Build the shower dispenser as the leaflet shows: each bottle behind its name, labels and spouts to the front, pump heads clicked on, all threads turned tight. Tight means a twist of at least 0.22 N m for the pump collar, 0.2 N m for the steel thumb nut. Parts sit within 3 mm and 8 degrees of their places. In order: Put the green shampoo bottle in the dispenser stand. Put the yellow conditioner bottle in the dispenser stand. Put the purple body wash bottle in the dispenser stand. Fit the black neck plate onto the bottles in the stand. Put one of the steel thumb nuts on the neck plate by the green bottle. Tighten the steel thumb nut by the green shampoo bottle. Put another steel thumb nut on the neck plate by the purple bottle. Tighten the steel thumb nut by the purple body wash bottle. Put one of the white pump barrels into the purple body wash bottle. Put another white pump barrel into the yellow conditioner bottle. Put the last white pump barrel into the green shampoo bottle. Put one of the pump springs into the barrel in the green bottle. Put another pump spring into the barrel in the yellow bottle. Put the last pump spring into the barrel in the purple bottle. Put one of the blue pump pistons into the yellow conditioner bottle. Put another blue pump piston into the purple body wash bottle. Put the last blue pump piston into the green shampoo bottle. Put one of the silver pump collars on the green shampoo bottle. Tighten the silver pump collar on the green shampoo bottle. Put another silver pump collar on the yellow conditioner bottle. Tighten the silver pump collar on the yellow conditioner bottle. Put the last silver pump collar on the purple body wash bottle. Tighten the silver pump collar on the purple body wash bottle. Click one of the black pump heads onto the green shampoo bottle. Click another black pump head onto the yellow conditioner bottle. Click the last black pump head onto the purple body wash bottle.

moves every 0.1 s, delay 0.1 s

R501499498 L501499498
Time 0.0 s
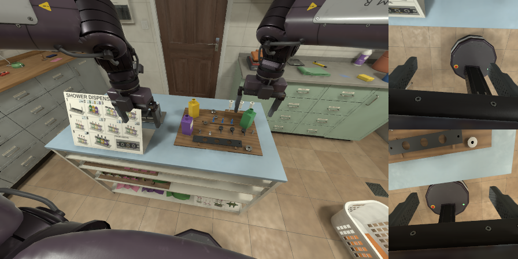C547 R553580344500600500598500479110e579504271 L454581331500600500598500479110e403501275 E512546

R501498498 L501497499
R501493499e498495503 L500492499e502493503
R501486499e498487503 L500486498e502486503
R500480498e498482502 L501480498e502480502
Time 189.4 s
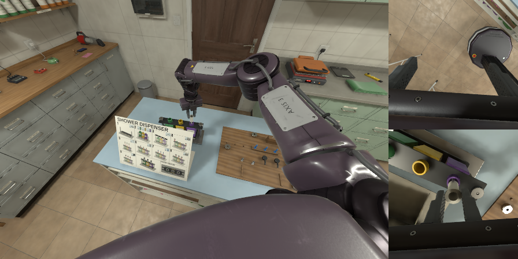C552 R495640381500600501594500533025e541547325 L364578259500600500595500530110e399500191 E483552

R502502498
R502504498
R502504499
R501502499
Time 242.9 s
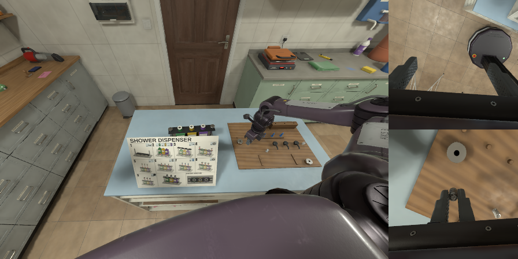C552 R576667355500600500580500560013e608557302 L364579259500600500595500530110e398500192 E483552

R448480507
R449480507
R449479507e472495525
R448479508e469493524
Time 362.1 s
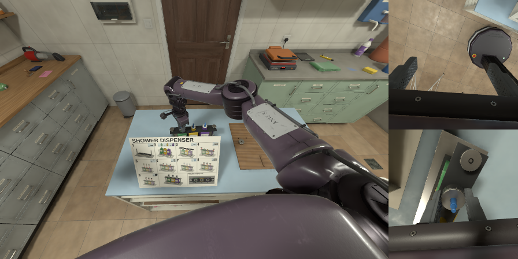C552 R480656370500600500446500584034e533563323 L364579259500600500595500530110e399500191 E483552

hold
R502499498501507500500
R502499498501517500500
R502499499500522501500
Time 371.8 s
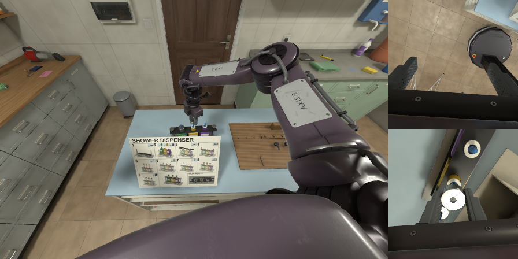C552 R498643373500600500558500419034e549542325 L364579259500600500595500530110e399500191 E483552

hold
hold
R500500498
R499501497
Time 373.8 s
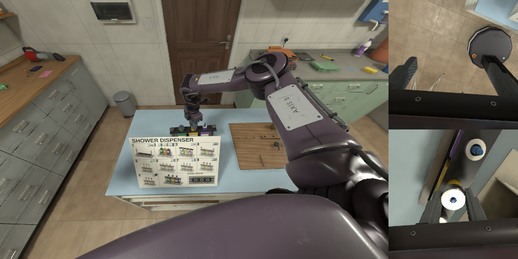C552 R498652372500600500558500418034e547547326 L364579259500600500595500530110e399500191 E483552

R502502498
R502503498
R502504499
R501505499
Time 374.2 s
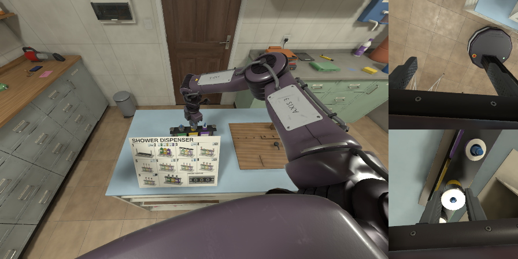C552 R498652373500600500558500418034e547547326 L364579259500600500595500530110e399500191 E483552

R501500499
hold
R502500499
hold
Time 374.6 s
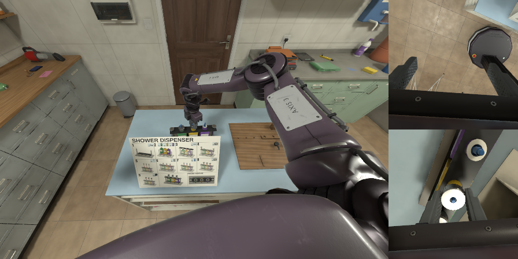C552 R498652372500600500558500418034e547547326 L364579259500600500595500530110e399500191 E483552

hold
hold
R501500499500501500500
R501501499500507500500
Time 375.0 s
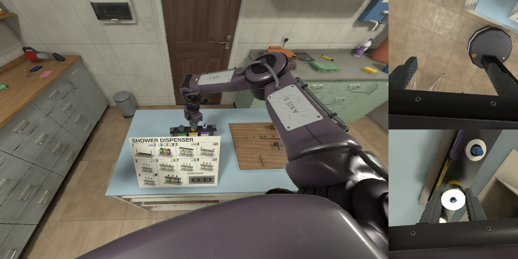C552 R498652372500600500557500418034e547547326 L364579259500600500595500530110e399500191 E483552

R501501499500514500500
R501501499500518500500
R501502499500519500500
R501501499500518500500
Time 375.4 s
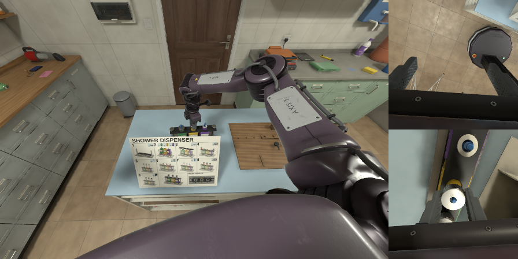C552 R497652373500600500536500407034e547549326 L364579259500600500595500530110e399500191 E483552

R501501498500518500500
R502502498500518501500
R502501497500518501500
R503501497500519500500
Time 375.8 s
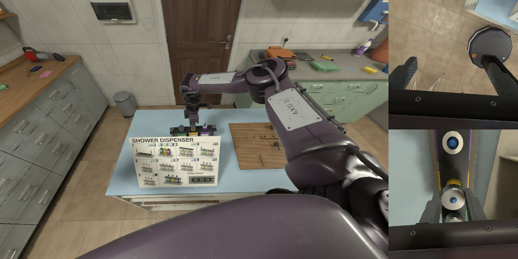C552 R497652372500600500509500400034e549551327 L364579259500600500595500530110e399500191 E483552

R503501498500516500500
R503502499500503500500
R503502499500489500500
R503501500500483500500
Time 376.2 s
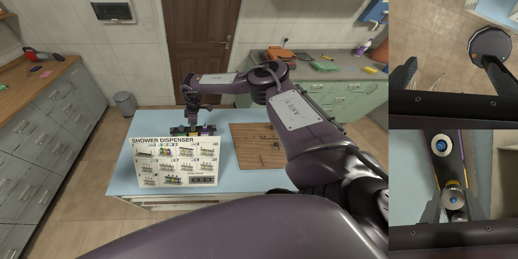C552 R498652372500600500501500400034e549551327 L364579259500600500595500530110e399500191 E483552

R502501500500482500500
R502501501500481500500
R501501500500481500500
R501501500500482500500
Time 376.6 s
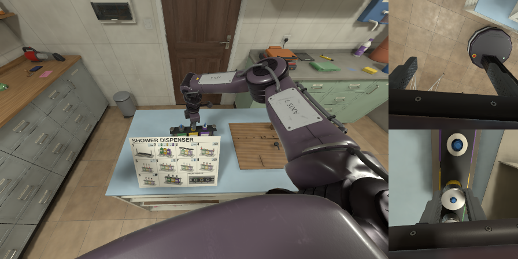C552 R498652373500600500528500404034e548550327 L364579259500600500595500530110e399500191 E483552

R501501499500482500500
R502501498500481500500
R502501498500482500500
R502501499500489500500
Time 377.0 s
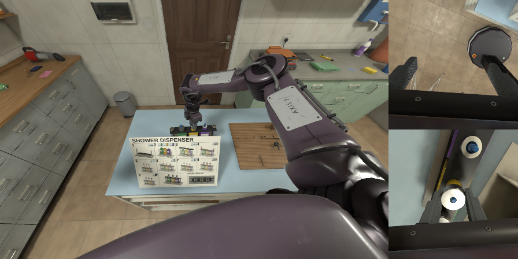C552 R498652372500600500553500415034e547548326 L364579259500600500595500530110e399500191 E483552

hold
hold
R502501499501501500500
R502501500501507500500
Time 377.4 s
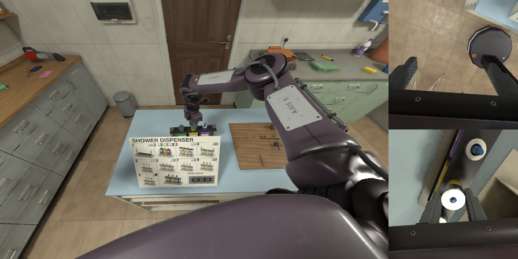C552 R498652372500600500558500418034e547547326 L364579259500600500595500530110e399500191 E483552

R502501500500514500500
R502501500500518500500
R501501500500519500500
R501501499500518501500
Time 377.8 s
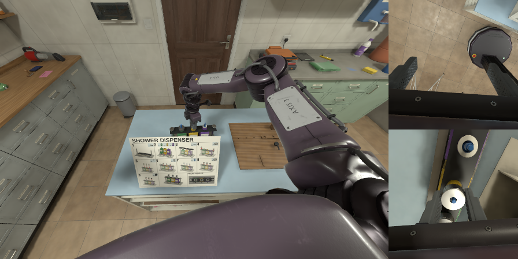C552 R498652373500600500539500408034e547548326 L364579259500600500595500530110e399500191 E483552

R502501498500518500500
R502501497500519500500
R502501497500519500500
R503501498500518500500
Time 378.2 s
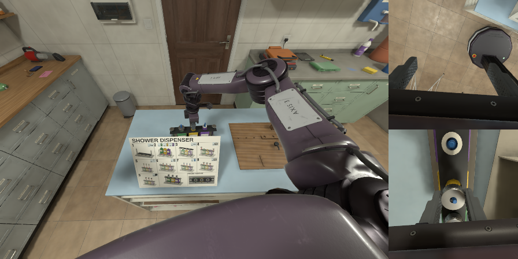C552 R498652372500600500509500400034e548551326 L364579259500600500595500530110e399500191 E483552

R503501499500516500500
R503501499500503501500
R503501499500489500500
R503501500500483500500
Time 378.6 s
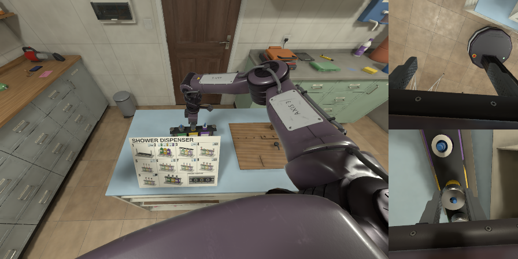C552 R498652372500600500501500400034e549552327 L364579259500600500595500530110e399500191 E483552

R502501501500482500500
R502501500500481500500
R501501500500481500500
R501501500500482500500
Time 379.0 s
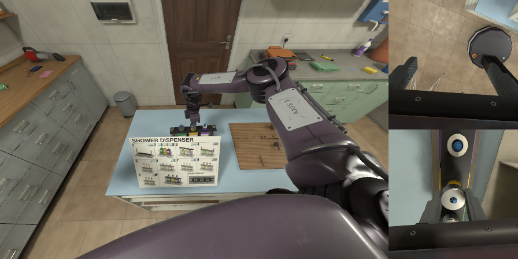C552 R498652373500600500528500404034e548550327 L364579259500600500595500530110e399500191 E483552

R501501499501482500500
R502500498500481500500
R503500498500482500500
R502500499500489500500
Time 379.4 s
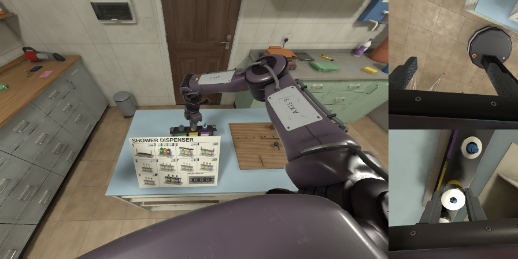C552 R498652372500600500553500415034e547548326 L364579259500600500595500530110e399500191 E483552

hold
hold
hold
R502501499500504500500
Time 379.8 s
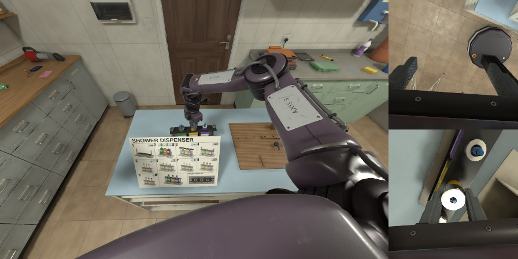C552 R498652372500600500558500419034e547547326 L364579259500600500595500530110e399500191 E483552

R502501499500511500500
R502501500500517500500
R501501500501518500500
R500501499501518500500
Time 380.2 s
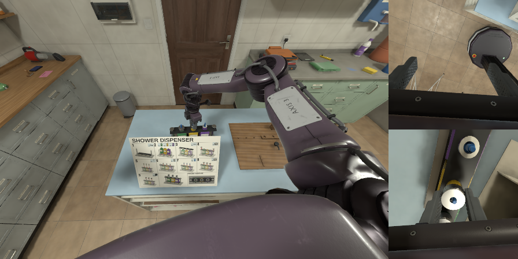C552 R498652373500600500542500409034e547549326 L364579259500600500595500530110e399500191 E483552

R501502498500519500500
R502501498500519500500
R502501497500519501500
R502501497500519501500
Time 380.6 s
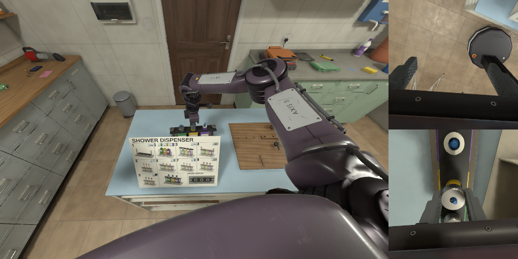C552 R498652372500600500512500401034e549551327 L364579259500600500595500530110e399500191 E483552

R503502498500518500500
R503501499
R504501499500495500500
R503501500500485500500
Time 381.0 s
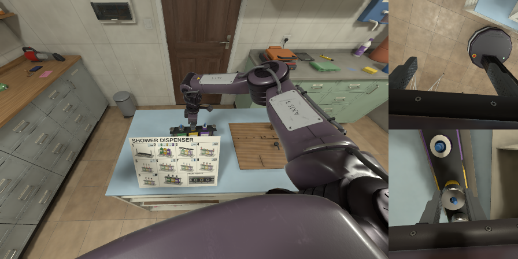C552 R498652372500600500501500400034e550552327 L364579259500600500595500530110e399500191 E483552

R503501501500483500500
R502501501500482500500
R501501501500481500500
R501501500500482500500
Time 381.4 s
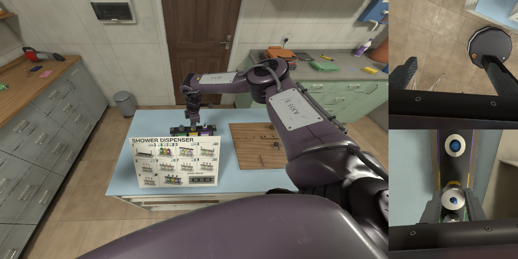C552 R498652373500600500525500403034e549550327 L364579259500600500595500530110e399500191 E483552

R500501500500482500500
R501501499500482500500
R502501498500482500500
R502501497500485500500
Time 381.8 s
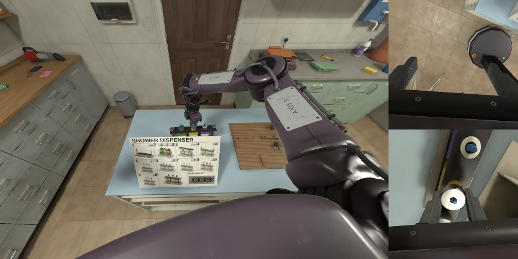C552 R498652373500600500550500413034e547549326 L364579259500600500595500530110e399500191 E483552

R502501498
hold
hold
hold
R502502499
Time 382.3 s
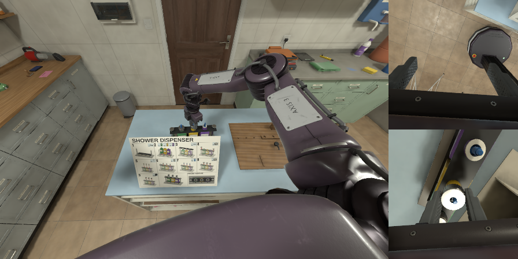C552 R498652372500600500558500419034e547548326 L364579259500600500595500530110e399500191 E483552

hold
hold
hold
R501502498
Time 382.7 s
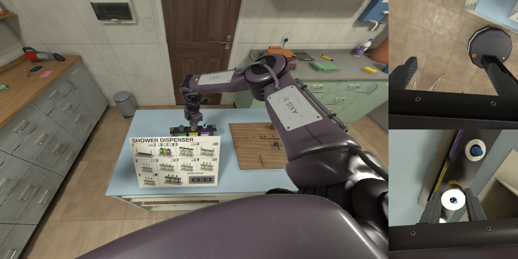C552 R498652372500600500558500419034e547548326 L364579259500600500595500530110e399500192 E483552

hold
R501502500
R500501501
R501502500
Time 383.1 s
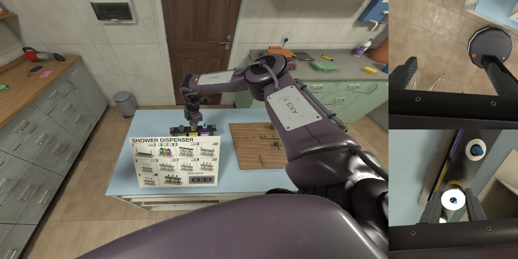C552 R498652373500600500558500419034e547548326 L364579259500600500595500530110e398500192 E483552

R503502499
R504502499
R504501499
hold
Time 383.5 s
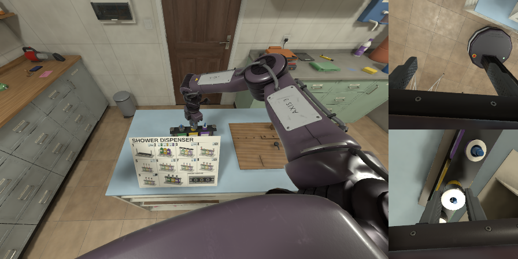C552 R498652373500600500558500419034e547548326 L364579259500600500595500530110e399500192 E483552

R503502498
hold
R501501498
R501501498
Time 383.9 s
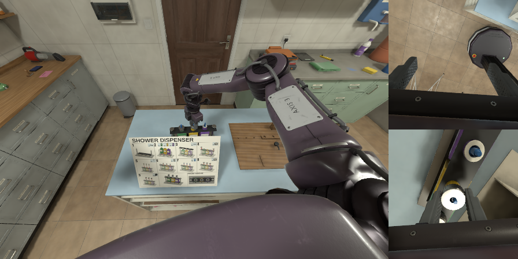C552 R498652372500600500558500419034e547548326 L364579259500600500595500530110e399500191 E483552

R501502498
R500502499
R501501500
hold
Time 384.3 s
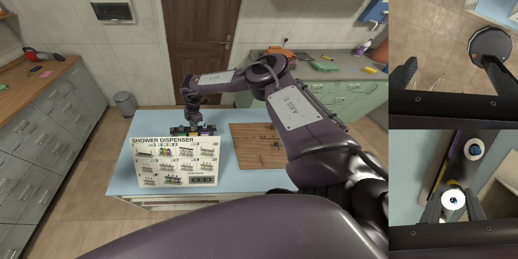C552 R498652372500600500558500419034e547548326 L364579259500600500595500530110e398500191 E483552

R502502500
hold
hold
hold
R500501499
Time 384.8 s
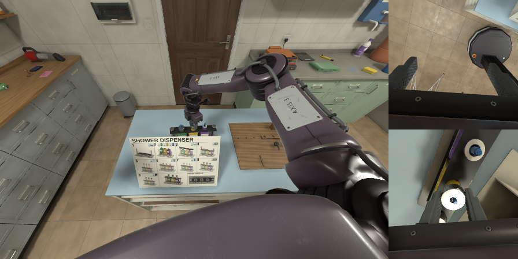C552 R498652372500600500558500419034e547548326 L364579259500600500595500530110e399500192 E483552

R499502499
hold
R500502500
hold
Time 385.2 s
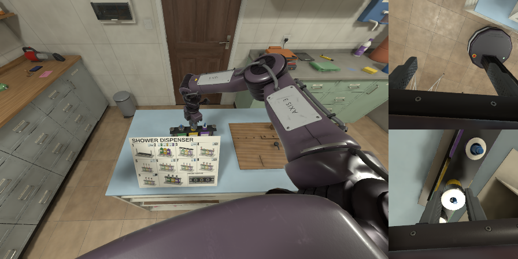C552 R497652372500600500558500419034e546548326 L364579259500600500595500530110e398500192 E483552

hold
R502501500
hold
R502502501
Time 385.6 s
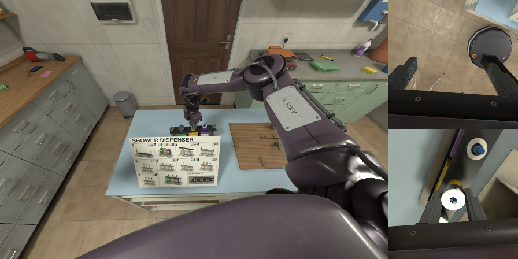C552 R497652373500600500558500419034e546548326 L364579259500600500595500530110e398500192 E483552

R503502500
R504502500
R504501500
R504501499
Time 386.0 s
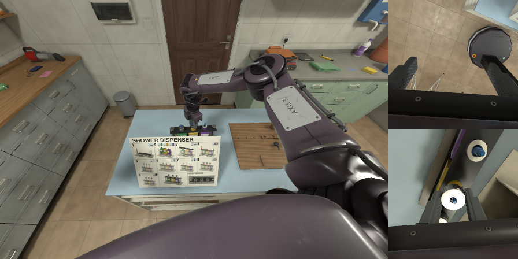C552 R498652373500600500558500419034e546548326 L364579259500600500595500530110e399500192 E483552

R504502499
hold
R503502499
R503502498
